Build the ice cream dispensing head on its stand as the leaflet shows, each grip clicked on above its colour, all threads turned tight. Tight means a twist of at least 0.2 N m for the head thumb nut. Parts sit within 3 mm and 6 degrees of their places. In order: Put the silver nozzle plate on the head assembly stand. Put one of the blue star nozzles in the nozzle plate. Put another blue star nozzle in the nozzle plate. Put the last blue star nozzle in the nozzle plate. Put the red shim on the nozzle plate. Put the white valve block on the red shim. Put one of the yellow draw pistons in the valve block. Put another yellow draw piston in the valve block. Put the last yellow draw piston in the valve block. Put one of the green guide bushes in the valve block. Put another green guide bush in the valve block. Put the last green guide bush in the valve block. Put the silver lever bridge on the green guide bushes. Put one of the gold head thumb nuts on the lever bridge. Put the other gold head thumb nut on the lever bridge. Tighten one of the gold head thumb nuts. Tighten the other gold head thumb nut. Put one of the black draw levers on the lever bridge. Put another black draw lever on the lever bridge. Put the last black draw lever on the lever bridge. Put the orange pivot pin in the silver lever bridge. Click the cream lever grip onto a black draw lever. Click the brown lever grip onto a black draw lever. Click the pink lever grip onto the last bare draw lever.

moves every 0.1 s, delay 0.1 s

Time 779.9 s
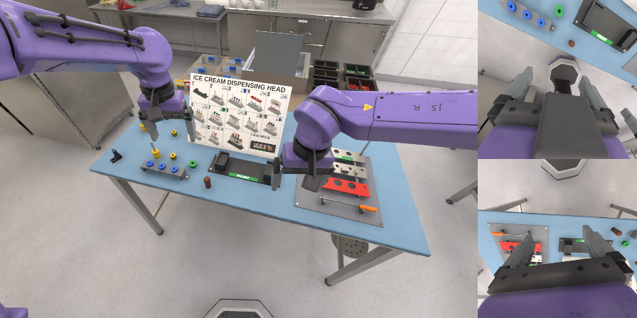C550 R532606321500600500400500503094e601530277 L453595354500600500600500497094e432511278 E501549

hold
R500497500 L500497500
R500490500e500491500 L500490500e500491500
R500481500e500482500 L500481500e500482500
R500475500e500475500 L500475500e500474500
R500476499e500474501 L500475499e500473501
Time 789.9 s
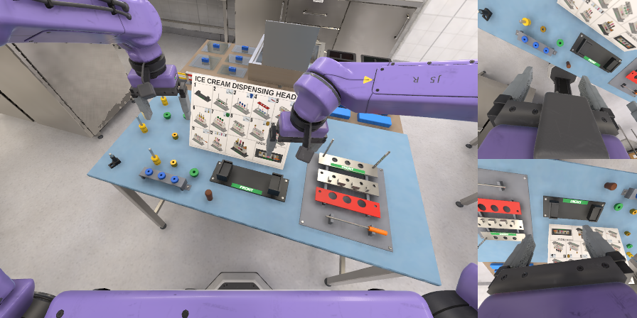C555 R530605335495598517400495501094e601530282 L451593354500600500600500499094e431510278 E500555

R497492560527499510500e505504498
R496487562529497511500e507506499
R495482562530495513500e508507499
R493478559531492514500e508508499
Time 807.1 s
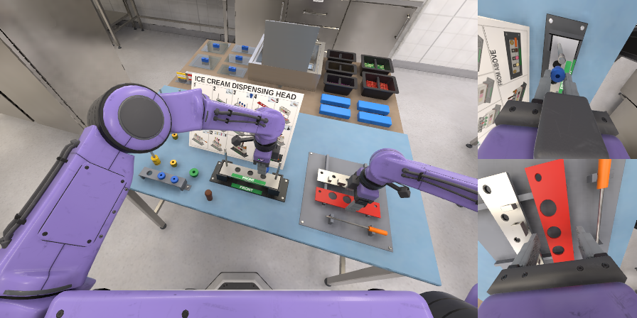C555 R594664324500600500469500405072e628569259 L519651348505600498470499405027e458552307 E500555

hold
hold
hold
hold
hold
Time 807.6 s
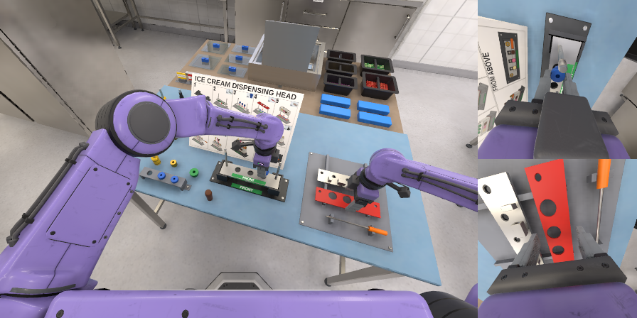C555 R594664324500600500469500405072e628569259 L519654348505600498470500405027e459554307 E500555

R499500500
hold
hold
R499500500
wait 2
L499503501
L498506501
R500500500 L498509501
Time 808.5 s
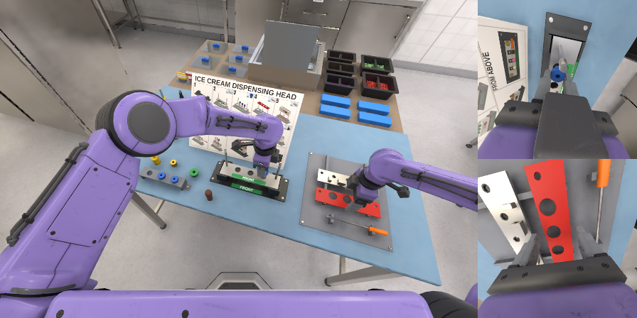C555 R594664325500600500469500405072e628569259 L519655348505600498470500405027e459554307 E500555

L499510500e497509503
L500512500e498511503
L500513500e499510502
Re501503499 L500513500
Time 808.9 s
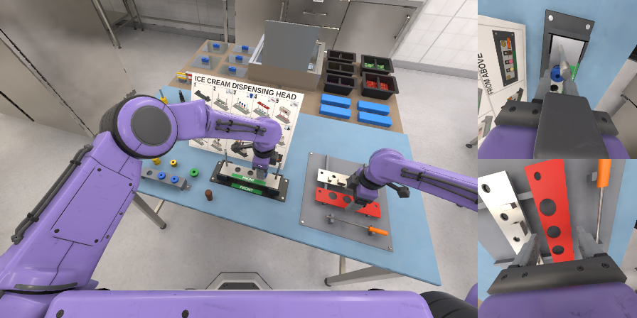C555 R594664325500600500469500405072e628569259 L518658348505600498470500405027e458557308 E500555

L500511500
hold
hold
hold
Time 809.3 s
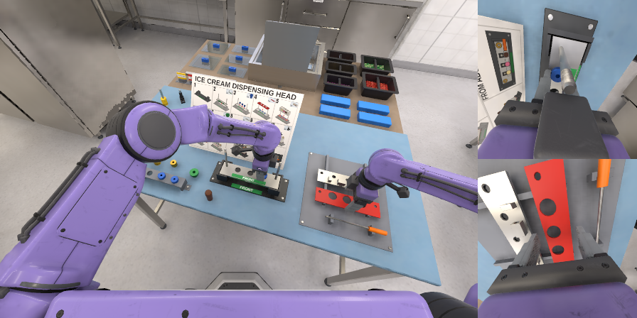C555 R594664325500600500469500405072e628570259 L518662348505600498470500405027e459560308 E500555

L499501500500501499512
hold
hold
L500500499500500500500
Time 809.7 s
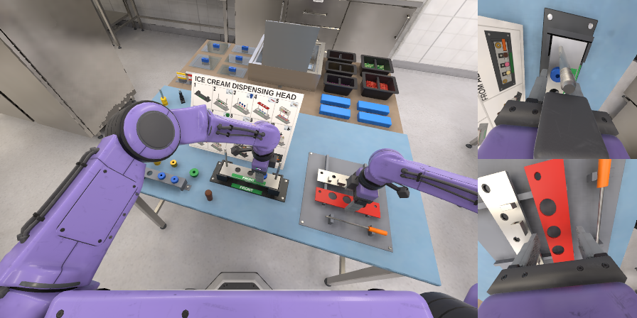C555 R594664325500600500469500405072e628570259 L518662348506600498469500405039e459560308 E500555

hold
hold
hold
L500487501
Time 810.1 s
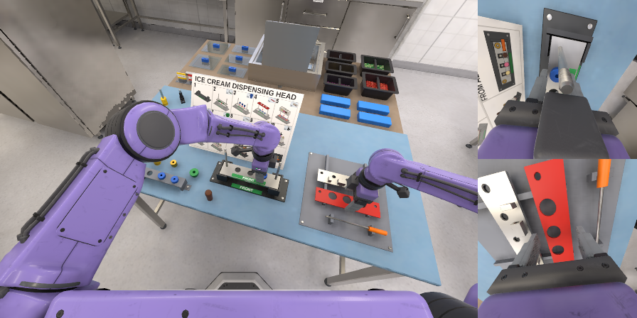C555 R594664325500600500469500405072e628570259 L518662348506600498469500405039e459560308 E500555

L499472501
L495453501
L489442499
L478439500
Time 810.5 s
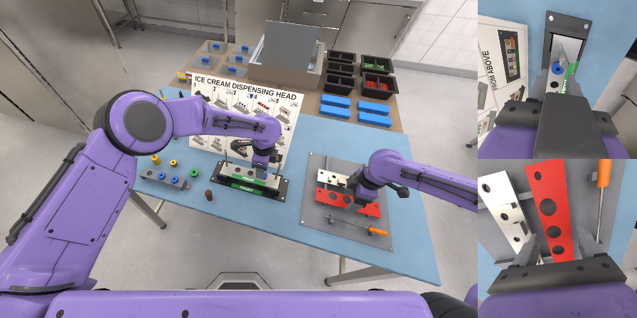C555 R594664325500600500469500405072e628570259 L518652348506600498469500405039e457555308 E500555

L466442500500500501507
L451454500
L441466500
L433481500499500502500e448477491
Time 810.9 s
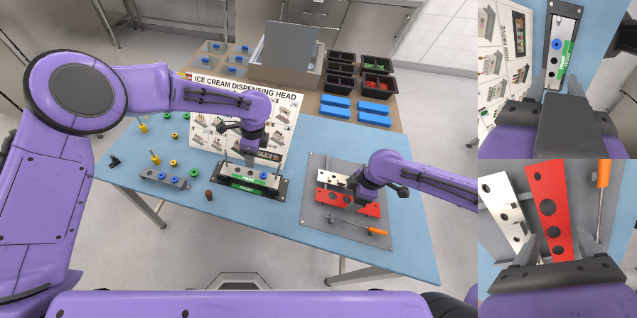C555 R594664325500600500469500405072e628570259 L506634348505600499469501405046e447539305 E500555

L429493501
L427501501500500502500
L427505501500499502500
L427507500
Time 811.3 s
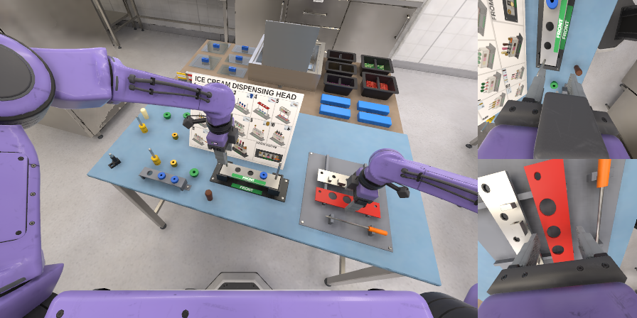C555 R594664325500600500469500405072e628570259 L483631349504600499469501405046e430533302 E500555

L427508500500500502500
L428508500500500502500e454502486
L428508500
L428509500500500502500
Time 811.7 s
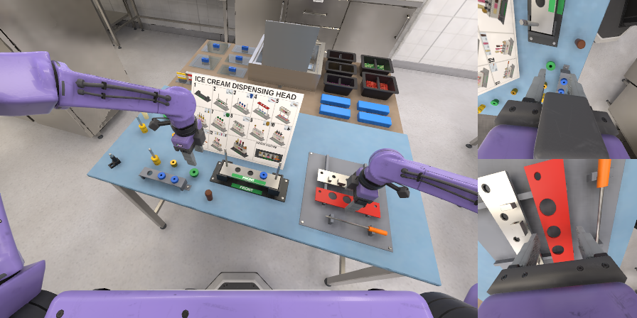C555 R594664325500600500469500405072e628570259 L459634349503600500470500405046e414531297 E500555

L429512501
L433521500500500502500
L439531501
L452544500e480525502
